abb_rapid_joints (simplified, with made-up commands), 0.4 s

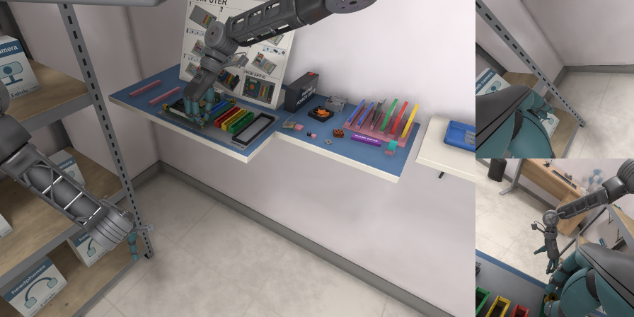R joints 56 30 -100 88 100 -62 -97, 325 -58 914, 0 0 -100, -83 56 0, 8, tips 14 36 124, 23 59 125, 6 58 125, -10 40 65. L joints -9 8 -83 45 -47 -63 145, 76 111 632, -1 0 -100, -88 -48 1, 96, tips 15 12 123, 21 -106 124, 4 -106 125, -13 -107 122. Torso joints 576. Camera -371 -267 1364, 76 11 -64, 15 -99 0
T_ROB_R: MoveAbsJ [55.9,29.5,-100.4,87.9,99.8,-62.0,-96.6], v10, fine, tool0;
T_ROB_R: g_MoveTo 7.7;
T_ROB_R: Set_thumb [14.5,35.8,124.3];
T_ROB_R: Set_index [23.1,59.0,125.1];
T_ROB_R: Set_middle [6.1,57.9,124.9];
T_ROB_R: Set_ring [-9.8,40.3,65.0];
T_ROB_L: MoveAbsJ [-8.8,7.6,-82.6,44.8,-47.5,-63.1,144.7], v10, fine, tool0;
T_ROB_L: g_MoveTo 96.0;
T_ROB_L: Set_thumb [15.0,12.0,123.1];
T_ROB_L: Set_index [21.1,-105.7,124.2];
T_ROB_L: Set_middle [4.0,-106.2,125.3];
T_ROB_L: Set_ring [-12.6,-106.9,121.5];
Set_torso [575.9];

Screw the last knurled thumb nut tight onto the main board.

T_ROB_R: MoveAbsJ [53.3,37.1,-99.5,95.4,95.1,-45.8,-74.4], v80, fine, tool0;
T_ROB_R: g_MoveTo 14.9;
T_ROB_R: Set_thumb [14.9,30.4,125.0];
T_ROB_R: Set_index [23.7,63.1,126.2];
T_ROB_R: Set_middle [6.3,61.9,125.8];
T_ROB_R: Set_ring [-9.8,40.3,66.0];
T_ROB_L: MoveAbsJ [-8.7,7.6,-82.5,44.7,-47.5,-63.0,144.7], v10, fine, tool0;
